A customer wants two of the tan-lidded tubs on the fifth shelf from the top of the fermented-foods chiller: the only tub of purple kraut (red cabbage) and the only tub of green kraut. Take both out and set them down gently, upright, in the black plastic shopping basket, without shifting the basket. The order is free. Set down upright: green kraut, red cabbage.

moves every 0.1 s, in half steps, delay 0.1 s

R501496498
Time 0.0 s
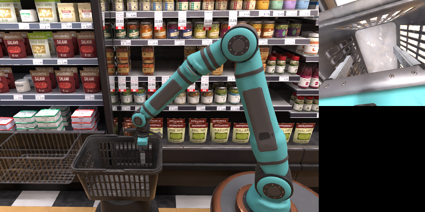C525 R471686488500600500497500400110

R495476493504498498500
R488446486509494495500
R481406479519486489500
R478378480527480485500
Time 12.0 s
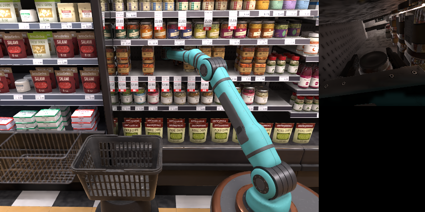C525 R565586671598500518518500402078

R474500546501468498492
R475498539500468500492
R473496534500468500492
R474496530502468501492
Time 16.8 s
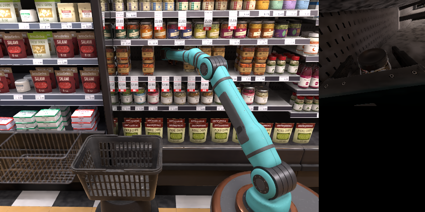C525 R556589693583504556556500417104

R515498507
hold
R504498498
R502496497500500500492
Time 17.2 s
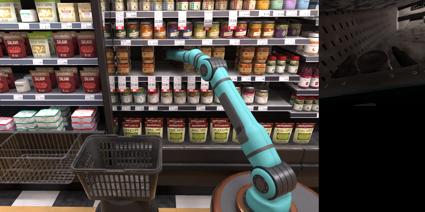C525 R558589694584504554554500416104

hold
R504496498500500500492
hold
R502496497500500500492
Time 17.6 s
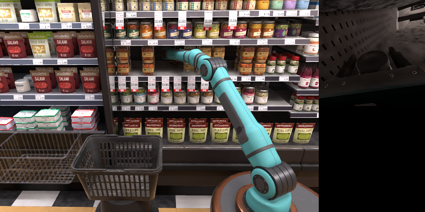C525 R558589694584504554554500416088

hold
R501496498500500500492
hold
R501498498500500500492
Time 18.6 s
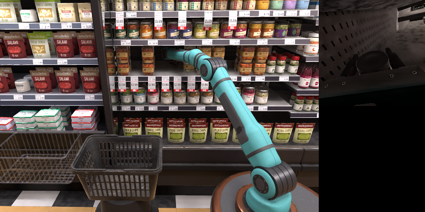C525 R558588694584503554554500416071

hold
hold
hold
R489492494502492501500
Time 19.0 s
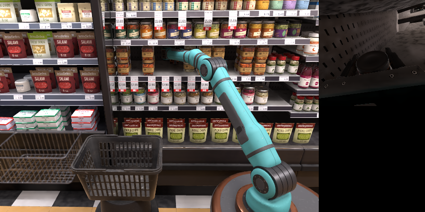C525 R558587694584501554554500416071

R475492490503484500500
R461490485503476500500
R457486484501472498500
R454490484501470498500
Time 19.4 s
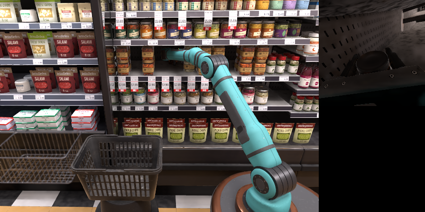C525 R553587692577500564564501423071

R454490484501468498500
R454494481503468500500
R455492480500470500500
R456492478500470500500
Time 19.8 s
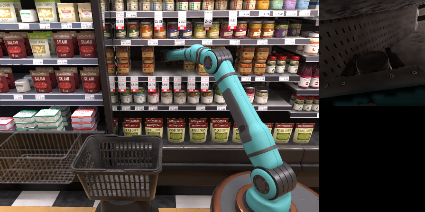C525 R544586690564499577577501436071

R455492477500470500500
R456494472500470500500
R454492468500470500500
R453494466500470500500
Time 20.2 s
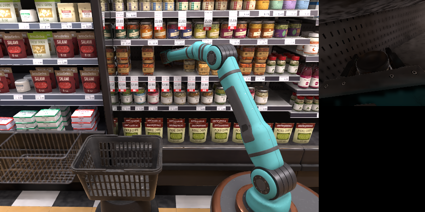C525 R536586685549499587587501451071

R454492461501470498500
R455494454500470500500
R455494447500470500500
R457494438500472500500
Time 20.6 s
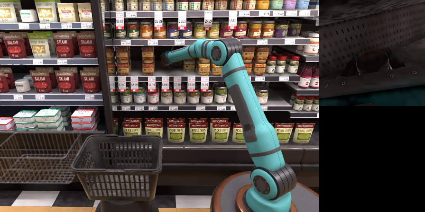C525 R527586678532498595595501468071

R458496431498474499500
R463498425498476499500
R466498420497478500500
R476500417496484502500
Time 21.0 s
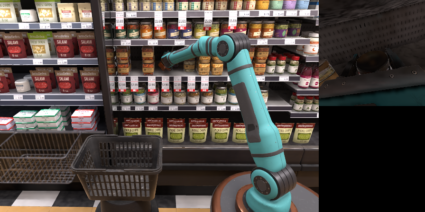C525 R520586665517499598598500483071

R481502418495488503500
R487502423493492502500
R492502433494494501500
R497502452
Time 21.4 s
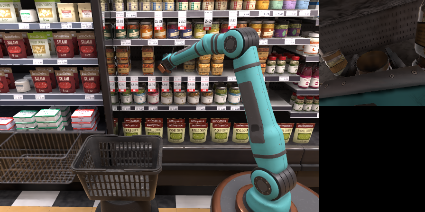C525 R517588652511503599599501489071

R500502472498498499500
hold
R500500497500500500539
hold
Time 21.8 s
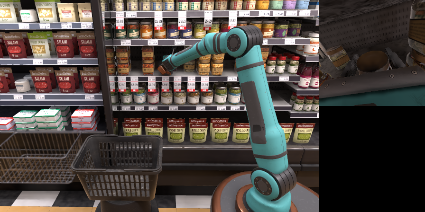C525 R517589649510504599599500490074

hold
hold
hold
hold
R502504494493498502500
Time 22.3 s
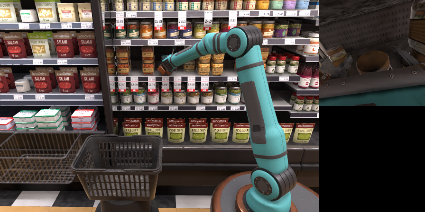C525 R516589649511504599599500489110

R502512491486496504500
R502518488478494508500
R500520487477492510500
R500522487475492509500
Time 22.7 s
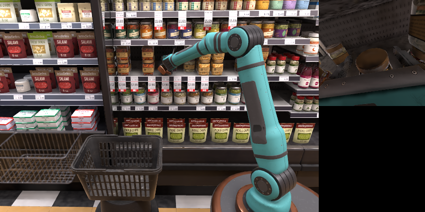C525 R516591647508513599600502492110

R500524487475492509500
R500526490473492505500
R501528493473492502500
R501526496473490499500
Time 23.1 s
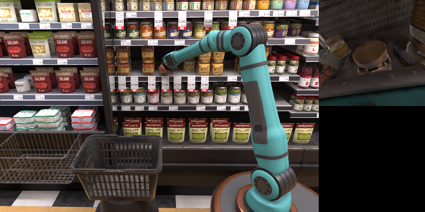C525 R516596646502528596600505496110

R498524499474490497500
R499520502477492497500
R500520503481492495500
R502516504487494494500
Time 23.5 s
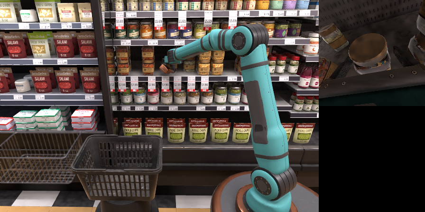C525 R516601646498542591600503501110

R502510504491496495500
R502506501492496497500
R502506501494498498500
R504506501494498498500
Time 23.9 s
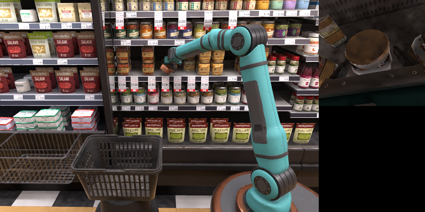C525 R516603647497547588600501504110

R503506502496498499500
hold
R503500500
hold
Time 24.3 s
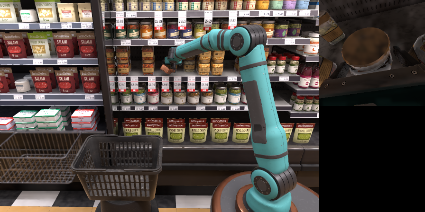C525 R516605647496550587600500505110

R501498498500500500492
R501496498
R501496498500500500492
hold
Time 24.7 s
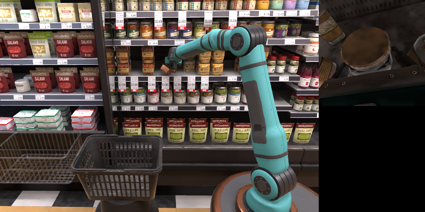C525 R516605647496550587600500505094

R502496497500500500492
hold
R502496497500500500492
R501496498
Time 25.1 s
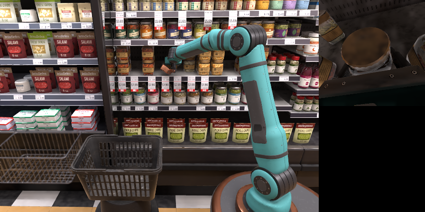C525 R516605647496550587600500505078

R501496498500500500492
hold
R501496498500500500492
hold
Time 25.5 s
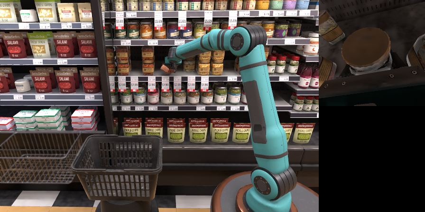C525 R516605647496550587600500505073

R501496498500500500492
R502490501503500500500
R502486504506500499500
R502484504
R503486500504500501500
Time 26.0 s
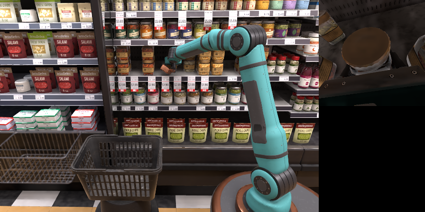C525 R516604648496549587600499505072

hold
hold
hold
R496488476502502501500
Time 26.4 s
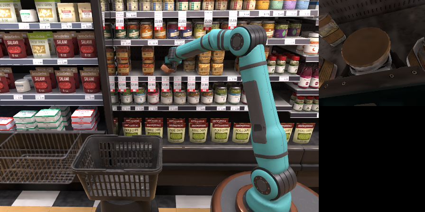C525 R516604648496548588600500505072

R490480454503502502500
R484480426505502504500
R484488414506502502500
R485496409507502501500
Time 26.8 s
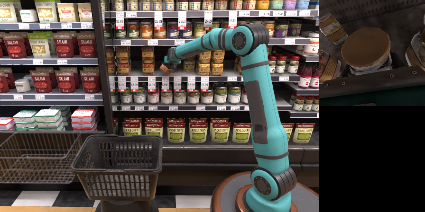C525 R514602640496546589600501504072

R488498412508500499500
R490490413
R491482411503498500500
R484470401498494499500
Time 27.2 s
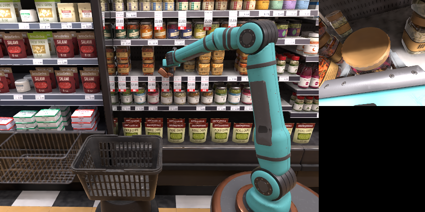C525 R512602625496542591600501504072

R476466392494490498500
R465470380488482498500
R453482376488478498500
R440494376490470500500
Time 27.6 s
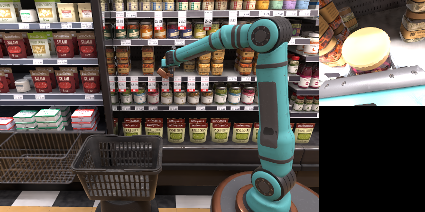C525 R507597606491546588599500511072

R430506379493468499500
R422514382496462499500
R417522386497460500500
R413526388498456499500
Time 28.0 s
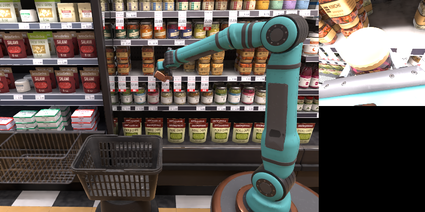C525 R495599585474549583596500530072

R413530390498456499500
R412530392498454499500
R414532396499452502500
R413534400499452502500
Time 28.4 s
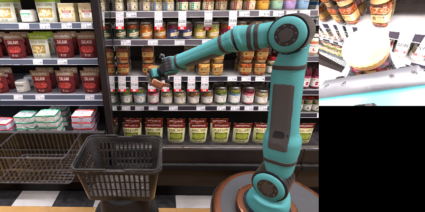C525 R479605566454550573585499553072

R416538403500450500500
R418542404498452499500
R419546403498452499500
R420550401498452499500
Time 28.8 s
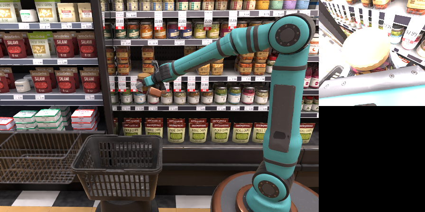C525 R465612549435550557566499575072

R420554401500452500500
R421562400499452502500
R423568401499454502500
R426572400499458502500
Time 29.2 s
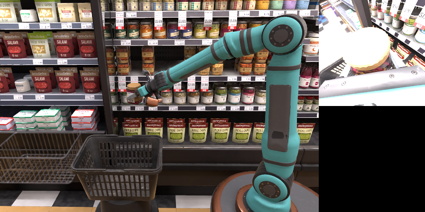C525 R451622532422551537542500591072

R430574401502460501500
R433578404500466503500
R438582408500468503500
R441584410499474502500
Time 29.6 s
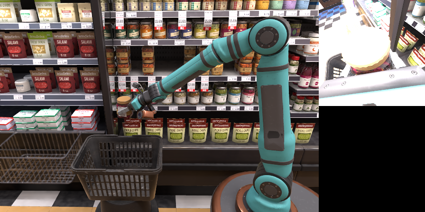C525 R438636515416550518521500598072

R443584414500476500500
R450578425500482500500
R459568439500486500500
R476542463
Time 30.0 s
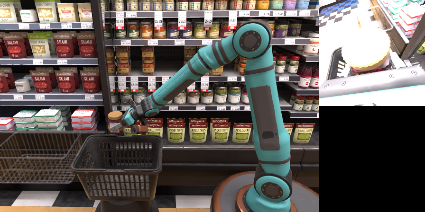C525 R429651501414551507508500600072

hold
R500500497
R503496500
hold
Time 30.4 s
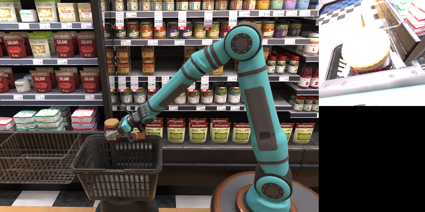C525 R426655498414551505506500600072

hold
hold
R490522484500498503500
R476550469500496503500
R461586456502494501500
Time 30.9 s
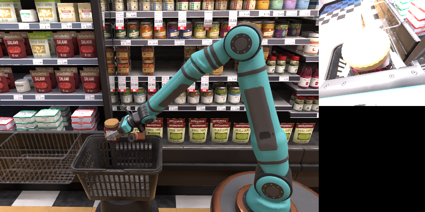C525 R425657497414550504505500600072

R454602456500494500500
R452612464500494500500
R453618476500494500500
R455620492500492500500
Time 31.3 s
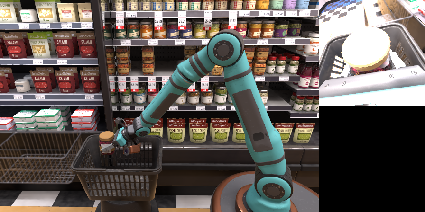C525 R417676490413550502502500600072

R457620506500492500500
R461620517500490500500
R465620521502490501500
R476614517502492501500
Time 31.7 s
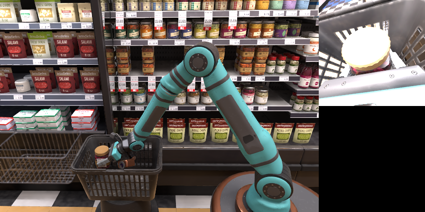C525 R409698491414550497497500600072

R487606510500494500500
R498584503
R502564501
R503540500
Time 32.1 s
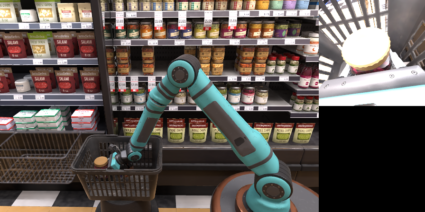C525 R406717493414550494493500600072

R501526498
hold
R500504500502500501511
hold
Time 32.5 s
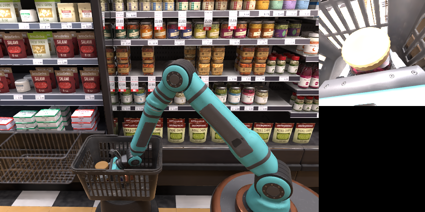C525 R406722493414550494493500600072

hold
R501498498
hold
hold
R501480498
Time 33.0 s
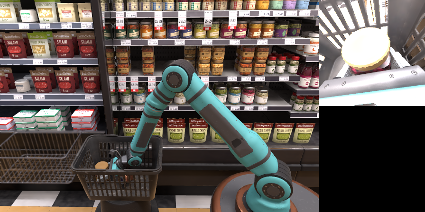C525 R406722493414550494493499600083

R501464498
R501448498
R501446498
R501446498
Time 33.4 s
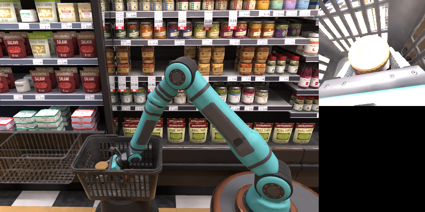C525 R406716493414550494493499600083

R501444498
R501442498
R500436500
R500420500
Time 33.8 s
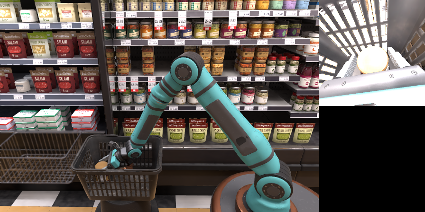C525 R406706493414550494493499600083

R501402498
R502380491499500502500
R501368483
R501360480499498502500
